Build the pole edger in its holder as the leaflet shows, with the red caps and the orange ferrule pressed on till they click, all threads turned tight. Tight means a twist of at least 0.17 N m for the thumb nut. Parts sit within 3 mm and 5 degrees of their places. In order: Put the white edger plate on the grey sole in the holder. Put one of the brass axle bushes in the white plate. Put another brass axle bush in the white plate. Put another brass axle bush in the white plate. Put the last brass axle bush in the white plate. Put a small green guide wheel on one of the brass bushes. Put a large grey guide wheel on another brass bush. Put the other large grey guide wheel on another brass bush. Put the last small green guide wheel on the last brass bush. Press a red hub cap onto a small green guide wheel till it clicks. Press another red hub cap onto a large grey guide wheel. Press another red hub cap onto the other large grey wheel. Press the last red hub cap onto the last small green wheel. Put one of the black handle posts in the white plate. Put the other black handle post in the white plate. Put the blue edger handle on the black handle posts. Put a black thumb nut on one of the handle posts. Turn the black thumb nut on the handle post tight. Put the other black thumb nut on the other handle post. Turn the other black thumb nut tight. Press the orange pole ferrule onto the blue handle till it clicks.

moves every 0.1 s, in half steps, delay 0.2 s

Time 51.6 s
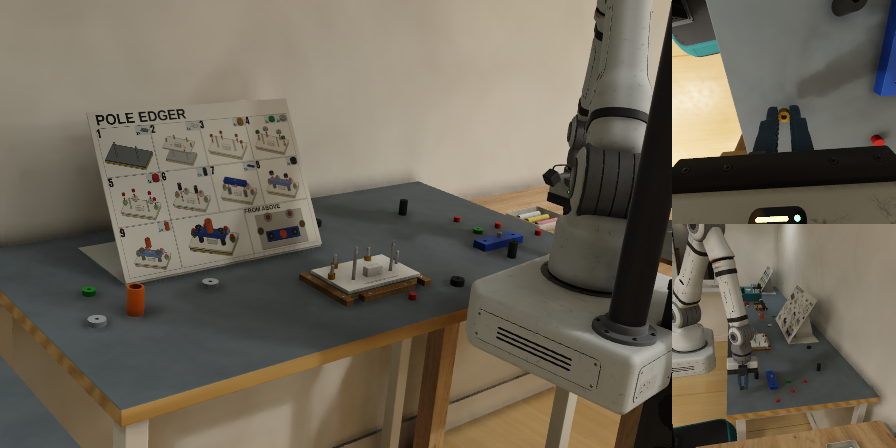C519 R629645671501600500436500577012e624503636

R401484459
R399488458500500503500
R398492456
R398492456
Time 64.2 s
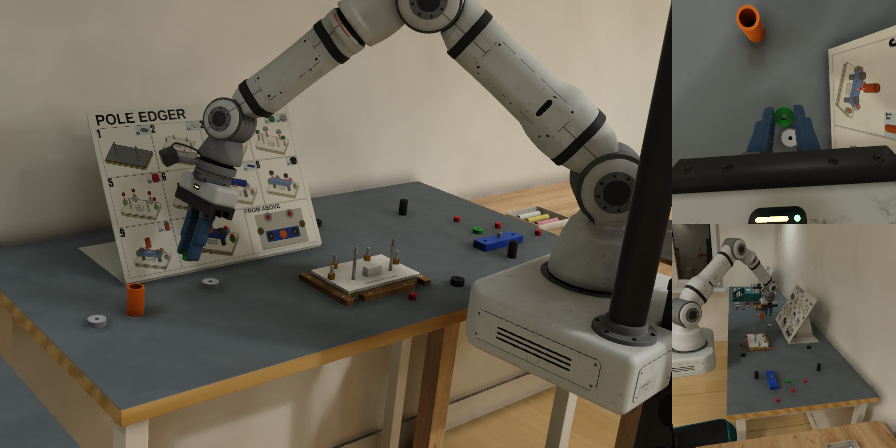C519 R454636593476595481437499577020e540524595

R608498526
R608498529
R607498527
R607496527
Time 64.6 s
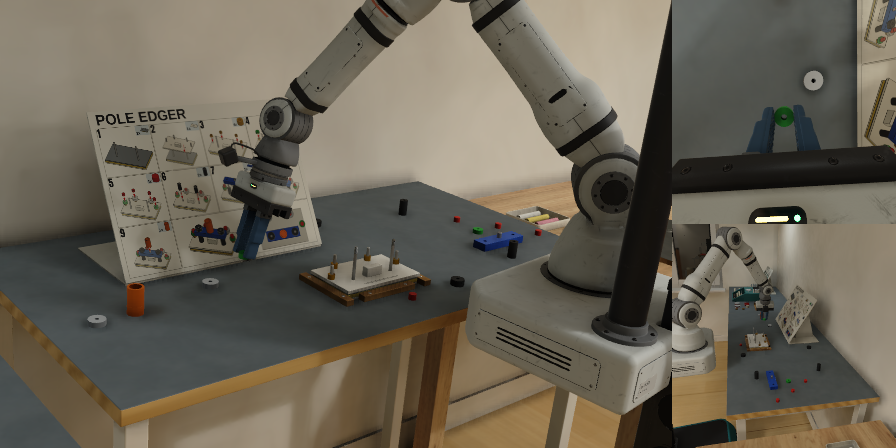C519 R477636599476595481437500577020e552512598

R605498526
R594504524
R578510520502498499500
R550514514
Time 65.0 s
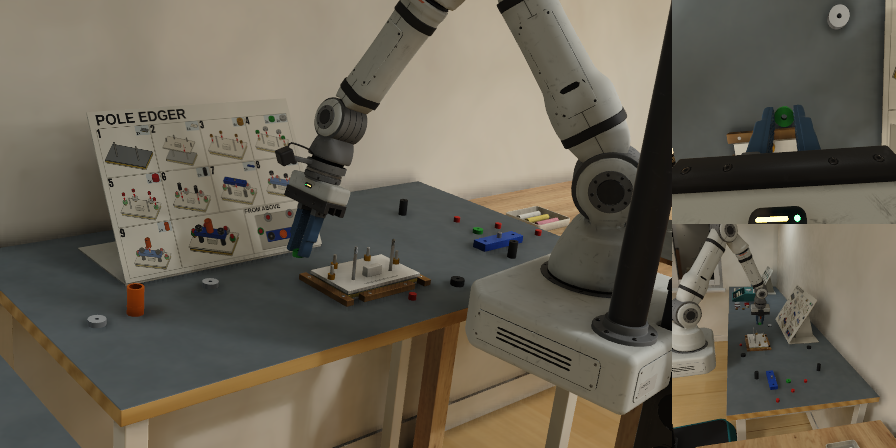C519 R499636604477595481437500577020e563504600

R526512507
R510508502
hold
hold
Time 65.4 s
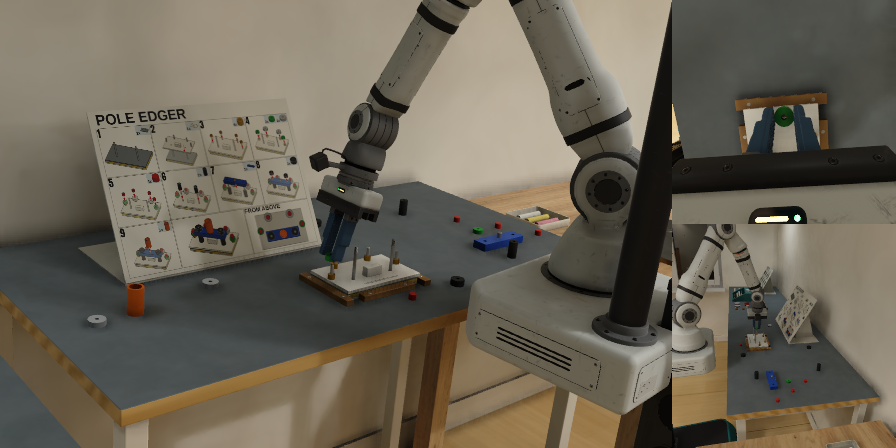C519 R511638608477596482436499577020e568502602

hold
R500502500
R502504499
R502506499
R502508499
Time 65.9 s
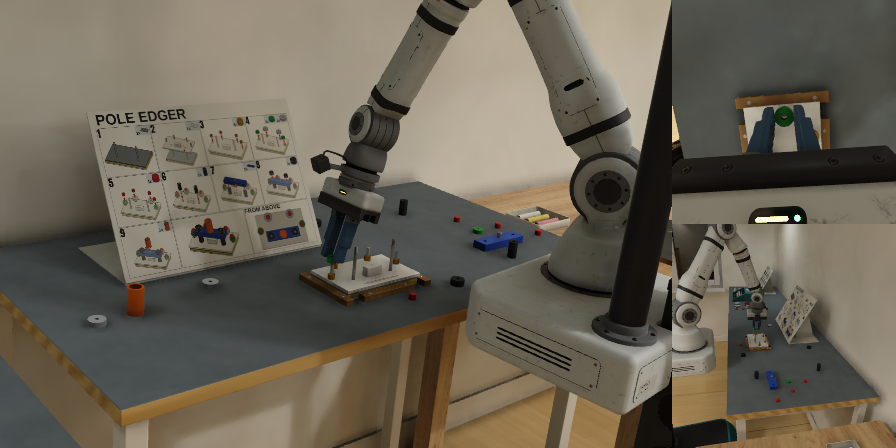C519 R511639608477596482436499577020e567502603

R500510500
R500510500
R500510500
R500510500
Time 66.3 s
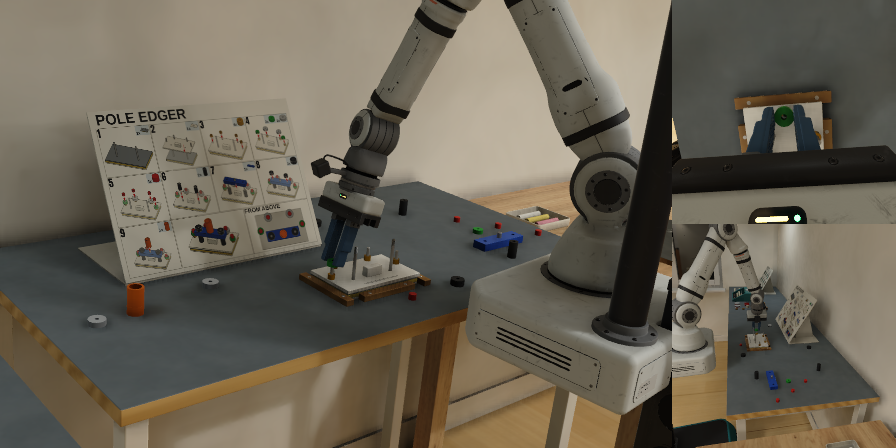C519 R511640607477596482436500577020e566503603

R500510500
R500510500
R500510500
R500510500
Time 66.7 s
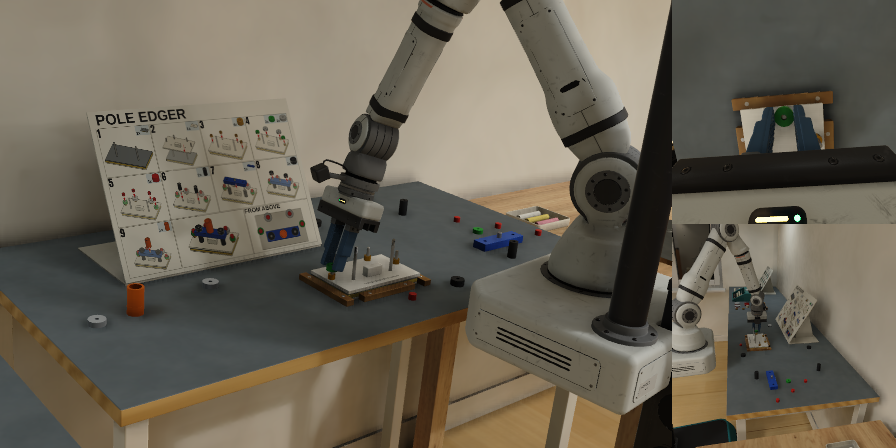C519 R511643607477596482436499577020e564504604

R500508500
hold
R500500500
hold
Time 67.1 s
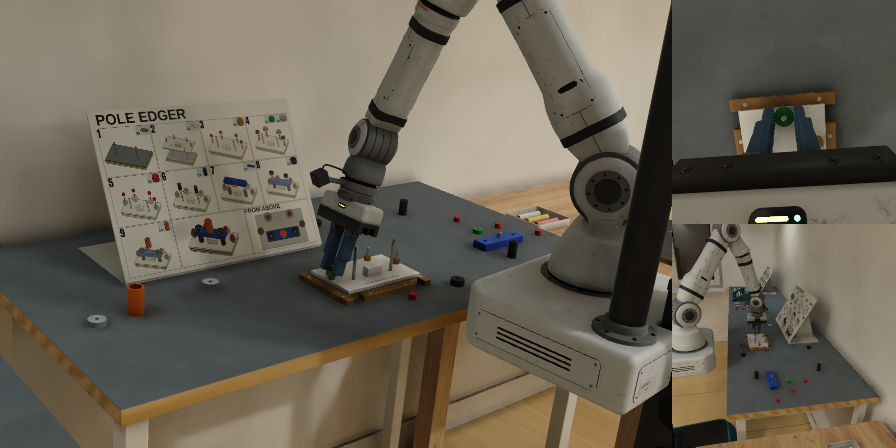C519 R511644607477596482436500577020e563505604

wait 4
R500500500500500500510
hold
hold
hold
R500498500
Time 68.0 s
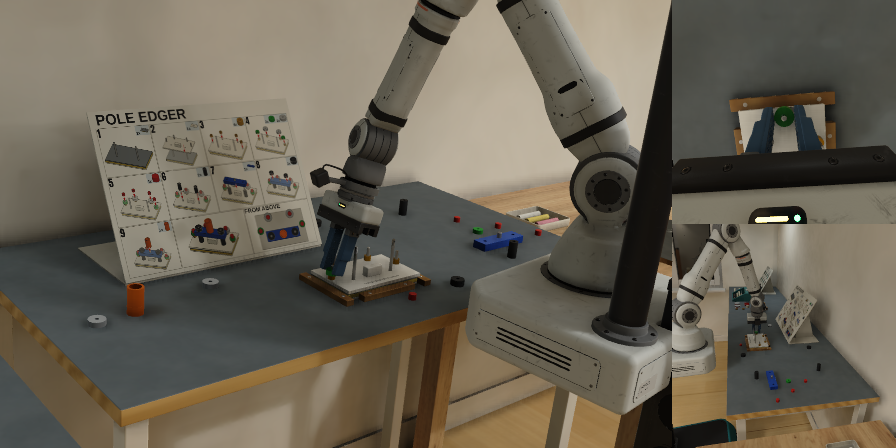C519 R511644607477596482436500577026e563505604

R499488498
R496476498500500500511
R481466489
R464462478
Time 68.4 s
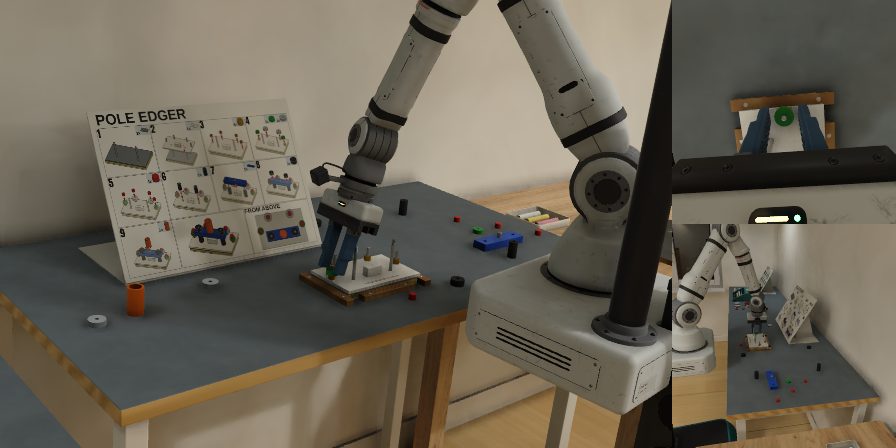C519 R511643607477596482436500577035e563505604

R437472463502500499500
R418486453502500496500
R408496446502500496500
R404498444503500497500
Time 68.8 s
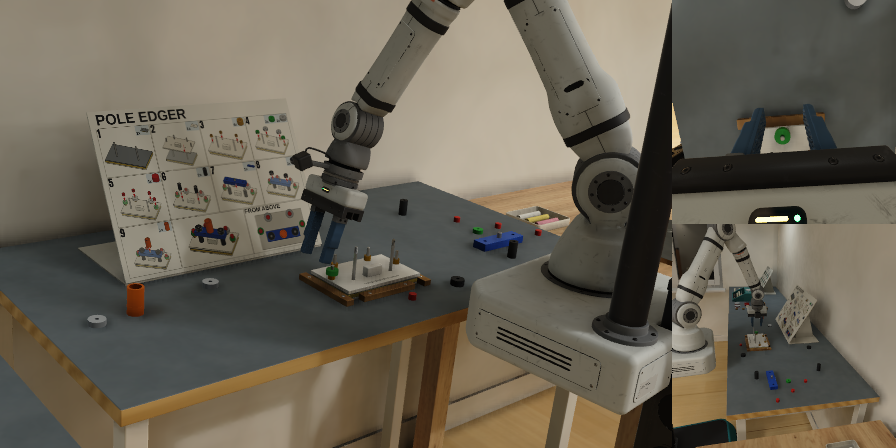C519 R502636602478596482436499577041e565503600

R405498443503500497500
R404498444
R404500444502502499500
R405500446503502497500
